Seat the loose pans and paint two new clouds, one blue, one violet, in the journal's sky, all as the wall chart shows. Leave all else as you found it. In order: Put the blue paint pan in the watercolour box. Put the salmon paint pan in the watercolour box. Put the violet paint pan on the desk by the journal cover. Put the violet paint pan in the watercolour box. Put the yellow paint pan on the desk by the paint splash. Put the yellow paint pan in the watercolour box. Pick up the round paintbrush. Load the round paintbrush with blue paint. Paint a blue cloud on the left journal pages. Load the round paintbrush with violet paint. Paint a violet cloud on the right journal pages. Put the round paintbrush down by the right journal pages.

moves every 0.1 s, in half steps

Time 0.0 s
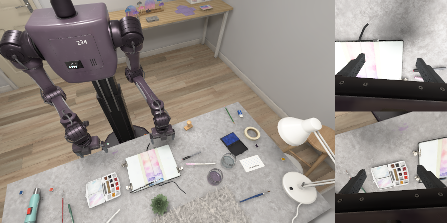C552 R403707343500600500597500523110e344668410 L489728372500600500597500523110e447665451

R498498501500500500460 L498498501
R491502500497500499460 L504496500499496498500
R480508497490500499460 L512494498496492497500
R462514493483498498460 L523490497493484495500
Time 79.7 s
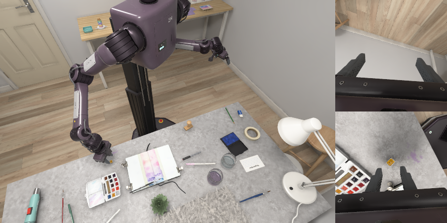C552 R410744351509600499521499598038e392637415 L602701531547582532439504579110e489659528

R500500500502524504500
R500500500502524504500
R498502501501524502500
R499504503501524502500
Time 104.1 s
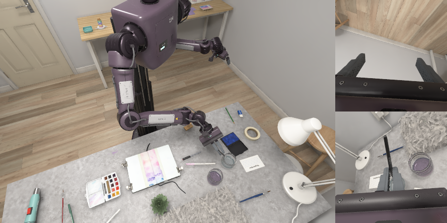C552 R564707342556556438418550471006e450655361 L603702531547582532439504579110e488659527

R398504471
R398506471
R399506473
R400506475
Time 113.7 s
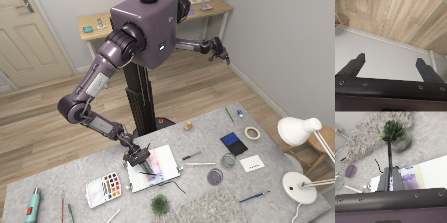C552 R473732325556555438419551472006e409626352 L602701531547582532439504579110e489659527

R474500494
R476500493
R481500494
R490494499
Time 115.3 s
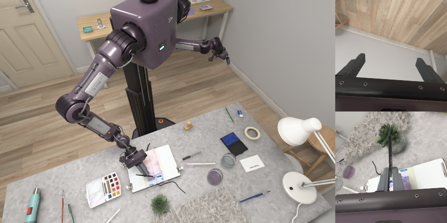C552 R469732323556555438419551472006e408624352 L602701531547582532439504579110e489659527

R498490501
R522490506
R537494510
R529502507
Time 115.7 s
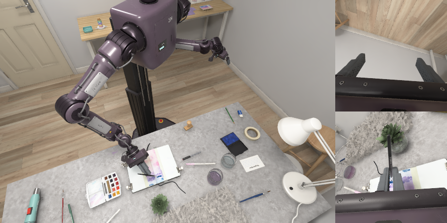C552 R473730324555555438418550472006e409624351 L602701531547582532439504579110e489659527

R509510504
R491506500
R482500496
R477500495
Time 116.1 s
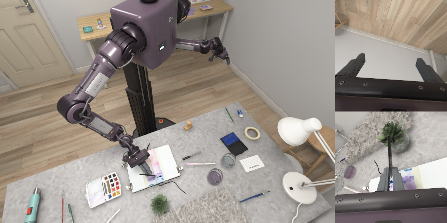C552 R472732323556555438418551472006e409625352 L602701531547582532439504579110e489659527

R478500494
R487494498
R498490501
R513490502
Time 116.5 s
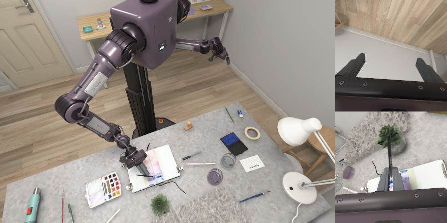C552 R470731323555556438418550472006e409623351 L602701531547582532439504579110e489659527

R522496504
R518504504
R505508502
R496506500
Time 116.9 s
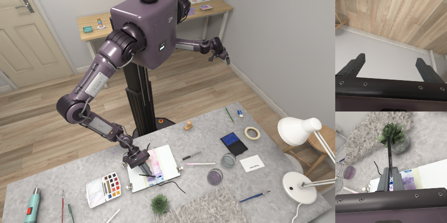C552 R473732323555555438418550472006e409625352 L602701531547582532439504579110e489659527

R488502499
R486500499
R487498498
R493492499
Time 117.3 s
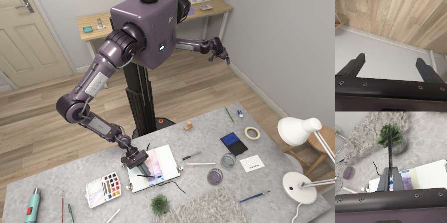C552 R471732322556555438418550472006e409624352 L602701531547582532439504579110e489659527

R501482502
R520468503
R538460507
R548460508
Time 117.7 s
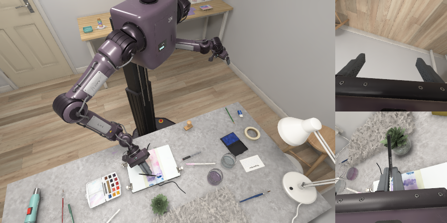C552 R475726323555556438418550472006e409620349 L602701531547582532439504579110e489659528

R545466507
R525482505
R506494503
hold
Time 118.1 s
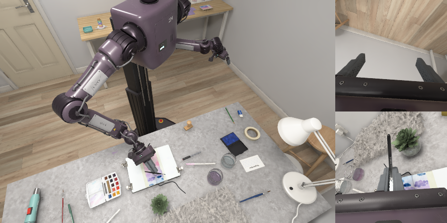C552 R481722323555555438418550472006e410618348 L603701531547582532439504579110e489659528

hold
R491506500
R484514500
R477522499
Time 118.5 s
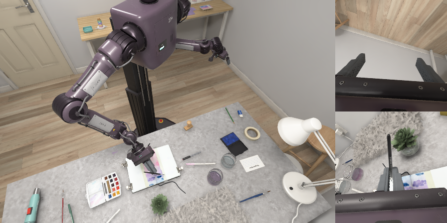C552 R479723323555555438418550472006e410619349 L602701531547582532439504579110e489659528

R472528499497498499500
R473526501
R480518502
R489516501
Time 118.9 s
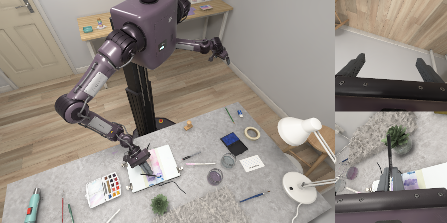C552 R474729323556554438419550471006e409623351 L602701531547582532439504579110e489659527

R496516502
R500512500
R498508501
R490504499
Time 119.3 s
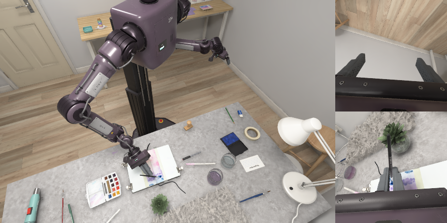C552 R474732322556554438419550471006e409626352 L602701531547582532439504579110e489659527

R483500498
R486492499
R497482499
R518468504
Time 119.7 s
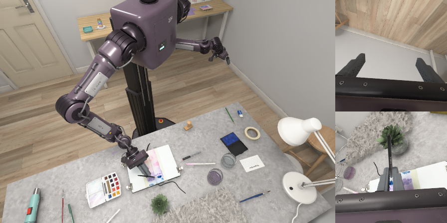C552 R472730322556555438419550471006e409623351 L602701531547582532439504579110e489659527

R535460506
R542460507
R541468508
R523482505
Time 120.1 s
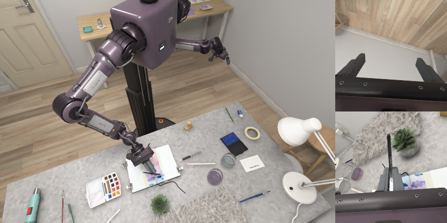C552 R480722323556555438418550471006e410619349 L602701531547582532439504579110e489659528

R506492503
hold
hold
R514496501
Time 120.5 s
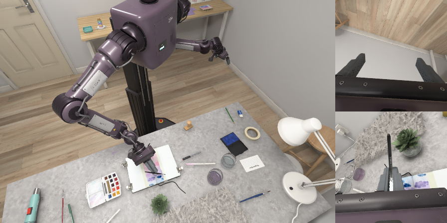C552 R481722323556555438419550471006e410619348 L602701531547582532439504579110e489659527

R535490502
R558484503
R576480502
R588474502
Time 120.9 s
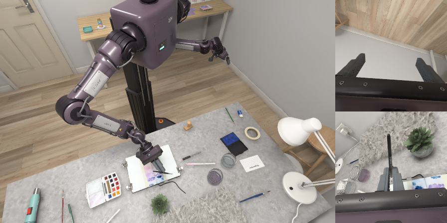C552 R494719323556554438419550471006e412622348 L602701531547582532439504579110e489659528

R595472503
R599472503e530534497
R598474504
R597474502
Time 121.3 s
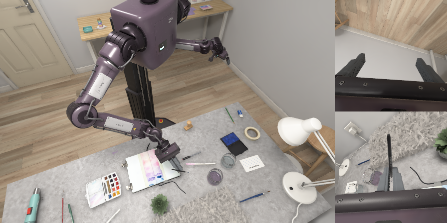C552 R515713324556555438419550471006e418629348 L602701531547582532439504579110e489659528

R597474502500502500500
R598478501
R599484503
R599492503
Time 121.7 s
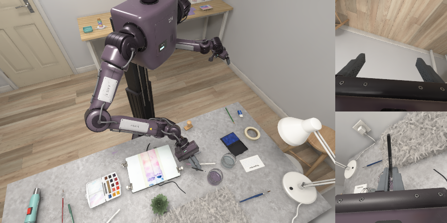C552 R538709324555555437418550472006e429640351 L602701531547582532439504579110e489659528

R595506503
R570534503
R540562503
R515576503
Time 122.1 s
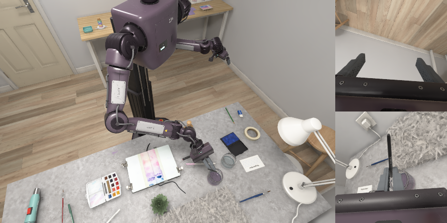C552 R554716324555555437418550471006e443650356 L603702531547582532439504579110e488659527

R501576502
R496560500
R496540497
R499522485
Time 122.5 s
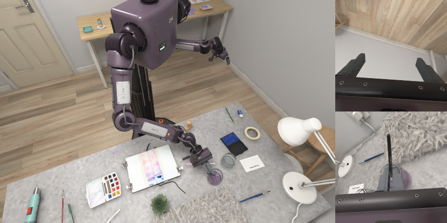C552 R555730324555554437418550471006e449655361 L602701531547582532439504579110e488659527

R499506478
R491498512
R482498546
R497498529
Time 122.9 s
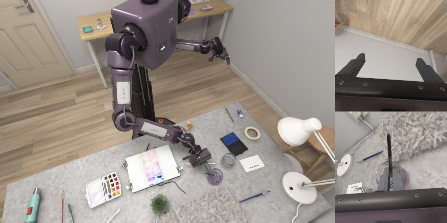C552 R553731326555555437418550471006e447655361 L603701531547582532439504579110e488659527

R519498490
R516500466
R497500465
R481498506
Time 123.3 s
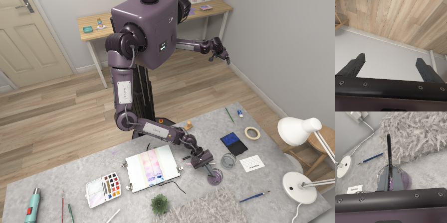C552 R556731321555555437418550471006e450655361 L603702531547582532439504579110e489659527

R476496545
R497496531
R520498491
R518500465
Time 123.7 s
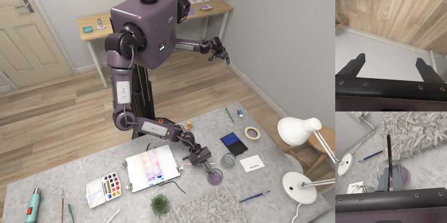C552 R555731325555554437418550471006e449655362 L602701531547582532439504579110e488659527

R499500464
R481498506
R477498546
R497498531
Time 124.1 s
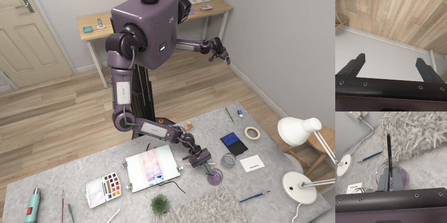C552 R553731326555555437418550471006e447655361 L603701531547582532439504579110e488659527

R520496491
R516500466
R497500465
R482498505
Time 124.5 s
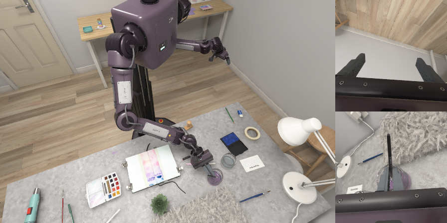C552 R556731321555555437418550471006e450655361 L603702531547582532439504579110e489659528

R476498545
R497498531
R519496494
R522500486
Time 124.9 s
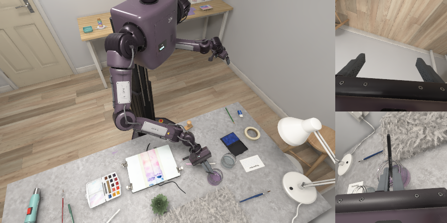C552 R555731325555554437418550471006e449655362 L602701531547582532439504579110e488659527

R508500493
hold
hold
hold
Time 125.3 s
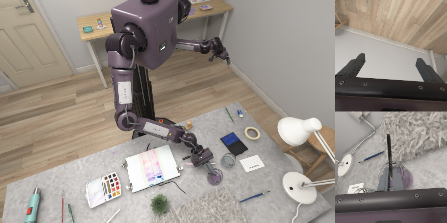C552 R557731324555555437418550471006e450655362 L603701531547582532439504579110e488659527

hold
R495500482
R491500471
R482498505
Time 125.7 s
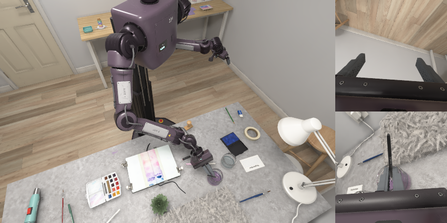C552 R556731321555555437418550471006e450655361 L603702531547582532439504579110e488659527

R478498544
R492498527
R509494491
R511482483
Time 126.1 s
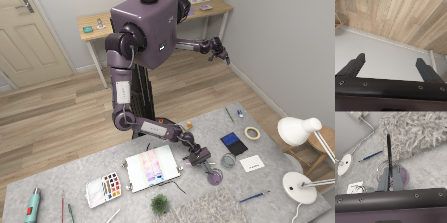C552 R554730325555554437418550471006e448655361 L602701531547582532439504579110e488659527

R505464493
R497438499
R491418500
R478412501500498500500
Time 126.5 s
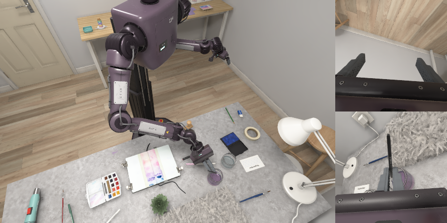C552 R554718324555555437418550471006e443651357 L603701531547582532439504579110e488659527

R457422501
R429458500500496500500
R406492499499494498500
R394508498499494498500
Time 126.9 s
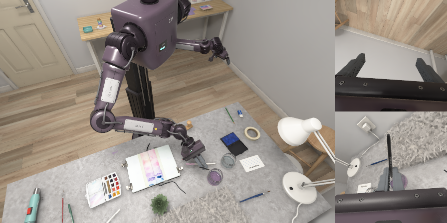C552 R540708324557555439419550469006e428640350 L603701531547582532439504579110e488659527

R393510499500494500500
R394512501500494500500
R396512502500494500500
R396512502500494500500
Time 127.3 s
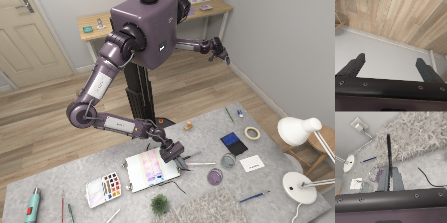C552 R516710324560555442421550465006e416625347 L602701531547582532439504579110e489659527

R395514500500494500500
R395512500500494500500
R395512500498494501500
R396512502497494499500
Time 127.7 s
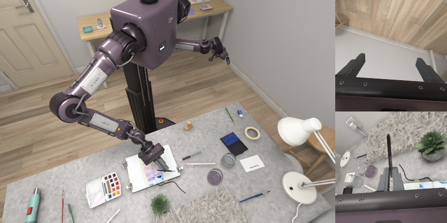C552 R493713323563555445422550461006e411612345 L602701531547582532439504579110e489659528

R396512502499494498500
R395512500500494500500
R396512502500494500500
R396512502500494500500
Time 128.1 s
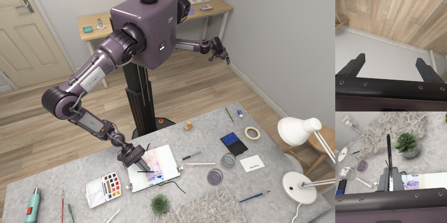C552 R470716323566555449425550457006e409607344 L602701531547582532439504579110e489659528

R395512500498494501500
R396512502498494501500
R394514503500494500500
R394512503500494500500
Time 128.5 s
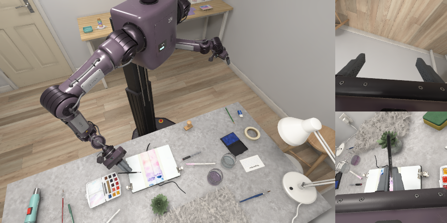C552 R446719323568555452427550453006e407609347 L602701531547582532439504579110e489659528

R396512502500494500500
R398514501500494500500
R399516502499494498500e467546552
R408524502497494499500e461552571
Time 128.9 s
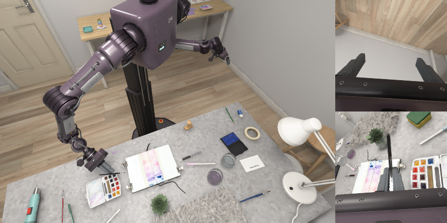C552 R423723323571555456430551450006e401617355 L602701531547582532439504579110e489659528

R417528502498496501500e462558582
R436526500e477554574
R457520501499500503500e489546556
R481512499e497528529
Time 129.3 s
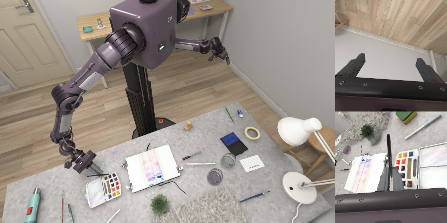C552 R409728323572555458431550448006e395629371 L602701531547582532439504579110e489659527

hold
hold
hold
hold
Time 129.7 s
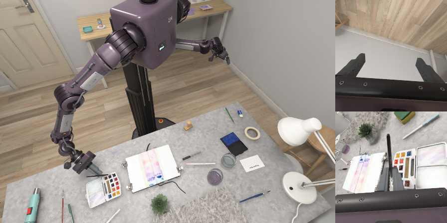C552 R408729323572555457431550448006e395630372 L602701531547582532439504579110e489659528

hold
hold
R504498503
hold
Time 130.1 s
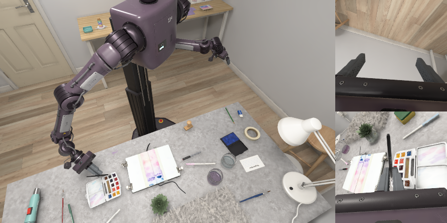C552 R408729323572555457431550448006e395630372 L602701531547582532439504579110e489659528

hold
hold
R501506502499498498500
R502514504
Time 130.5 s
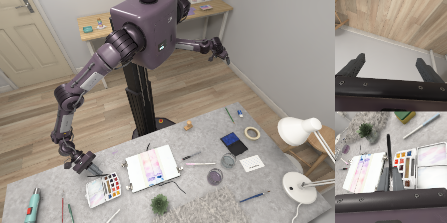C552 R408730323572555458432550447006e396632373 L602701531547582532439504579110e489659528

R502514504e503520519
R499510503e500510513
R496506500e499508512
R495502496e500504509
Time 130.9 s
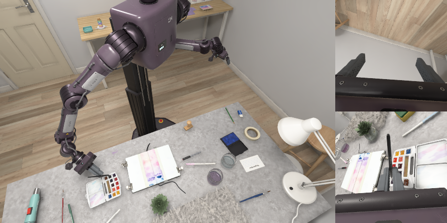C552 R408732323573554458432550447006e396635377 L602701531547582532439504579110e489659528

R496500497
R495498498
R497498499
R504500503
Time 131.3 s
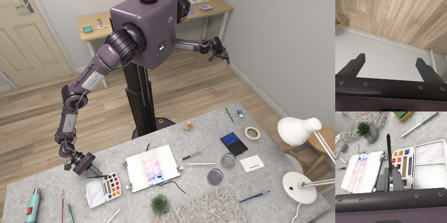C552 R407732323573554458432550447006e396636378 L602701531547582532439504579110e489659528

R507500505
R506498506
R504498503
R499500498
